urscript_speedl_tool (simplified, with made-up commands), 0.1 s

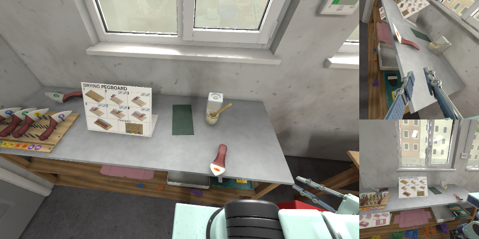R 510 645 200, -59 38 72, 24 -76 60, 28. Base. Head 6 49. Camera 762, 0 75 66, 100 0 0

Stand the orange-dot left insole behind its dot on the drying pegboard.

speedl(in_tool([0.000, 0.000, 0.000, 0.00, 0.00, 0.00]), a=5)
rq_move(204)
set_base([0.000, 0.003, 0.00])
set_head([0.00, 0.00])
